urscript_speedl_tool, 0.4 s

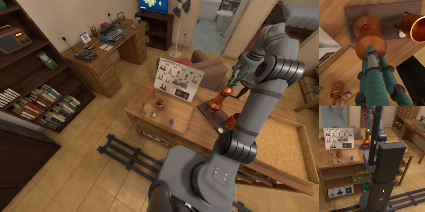R 474 517 492, 1 100 0, 91 -1 -42, 21. Base. Camera 1660, 0 85 53, 100 0 0

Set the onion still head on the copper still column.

speedl(in_tool([0.001, -0.001, 0.023, 0.00, 0.00, 0.00]), a=5)
rq_move(232)
set_base([0.000, 0.000, 0.000])
